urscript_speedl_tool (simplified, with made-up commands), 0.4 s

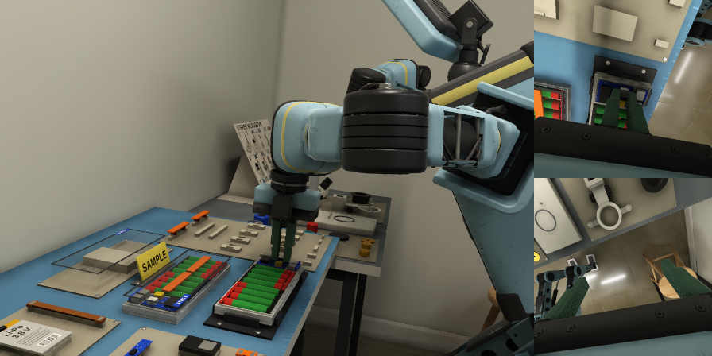R 476 136 1645, 0 100 0, 40 0 92, 110. L 54 298 869, 0 100 0, 96 0 -27, 11. Base. Camera 341, 2 18 98, 100 -9 0

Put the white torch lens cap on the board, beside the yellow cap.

right: speedl(in_tool([0.000, 0.000, 0.000, 0.00, 0.00, 0.00]), a=5)
right: rq_move(0)
left: speedl(in_tool([-0.001, 0.000, -0.016, 0.00, 0.00, 0.00]), a=5)
left: rq_move(241)
set_base([0.000, 0.000, 0.000])
